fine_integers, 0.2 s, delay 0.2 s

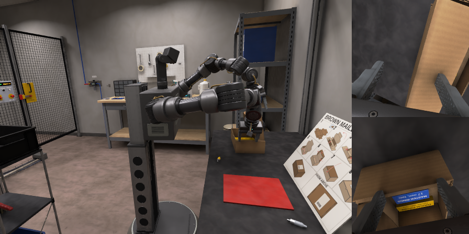R 533 -116 86, 2 48 -88, -100 5 0, 79. L 611 4 229, 27 -1 -96, -96 4 -27, 79. Base. Camera 281 -1149 476, -13 96 -24, 99 13 -5
53297,-11596,8639,-18840,19882,4874,7852,61092,356,22935,-20346,21179,-2935,7912,0,0,0

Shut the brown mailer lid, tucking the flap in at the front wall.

53209,-11645,7565,-19035,19880,4703,8021,60297,413,21144,-21518,22475,-542,4057,0,0,-1
